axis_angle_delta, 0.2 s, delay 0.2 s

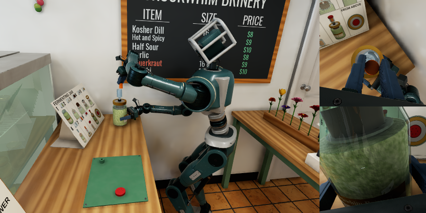R 605 108 862, 61 78 -14, 78 -62 0, 100. L 588 107 1109, 52 -12 -85, -22 -98 0, 22. Base. Camera -183 1214 1454, 37 -86 -36, -91 -42 5

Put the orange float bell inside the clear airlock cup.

right position: 0.1 -0.1 -0.3; rotation: -0.69 0.71 -0.15 0.3; gripper: 9.0
left position: 1.2 -0.2 -0.4; rotation: -0.89 0.46 -0.04 0.5; gripper: 2.1
base: 0.0 0.0 0.0
